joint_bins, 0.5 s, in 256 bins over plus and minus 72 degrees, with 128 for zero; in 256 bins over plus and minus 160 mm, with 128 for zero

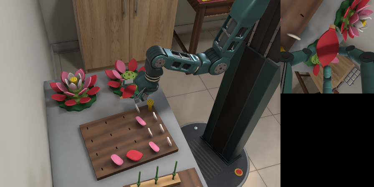R joints 17 9 106 2 -108 69, 441 -194 180, 15 -65 -75, -2 -76 65, 49, tips 0 -34 153, 30 17 153, -26 15 152. Torso joints 779. Base. Camera 913 504 1057, -40 -55 -74, -83 56 3

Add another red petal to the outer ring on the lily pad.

144 133 126 146 133 178 83 128 127 128 129 129 128 128 128 128 128 128 128 128
